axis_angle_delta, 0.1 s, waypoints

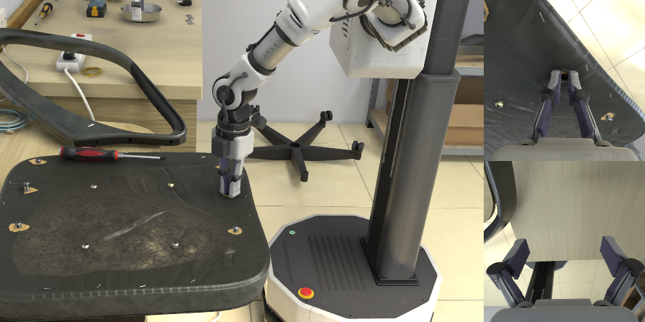R 679 -248 240, 0 0 -100, 0 -100 0, 96. L 437 464 91, 0 1 -100, -74 67 1, 10. Camera 516 1561 767, -8 -87 -49, -100 6 5

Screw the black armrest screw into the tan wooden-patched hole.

right position: 0.1 0.0 0.0
left position: 0.0 0.0 -0.3; rotation: -0.02 0.01 -1.00 16.6; gripper: 0.9
